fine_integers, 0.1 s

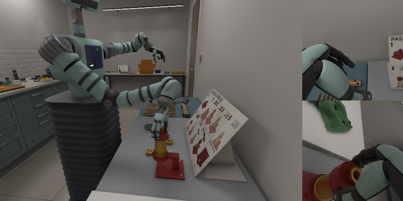R 478 -302 181, 0 0 -100, -46 -89 0, 51, tips 14 7 105, 19 70 105, 4 71 106. L 438 201 441, 24 -43 -87, -87 -50 0, 34, tips 13 -7 105, 13 -71 105, 5 -36 62. Base. Camera 509 -828 499, -12 94 -32, 99 13 -2
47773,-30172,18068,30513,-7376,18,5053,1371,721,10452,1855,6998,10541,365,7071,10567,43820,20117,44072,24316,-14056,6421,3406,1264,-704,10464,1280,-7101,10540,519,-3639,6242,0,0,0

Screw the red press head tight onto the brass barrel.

47741,-30150,18141,30849,-5768,9,5308,1320,591,10444,1755,7098,10541,365,7271,10567,43761,20149,44085,24313,-14055,6426,3402,1274,-705,10465,1283,-7120,10541,521,-3615,6178,1,-11,0
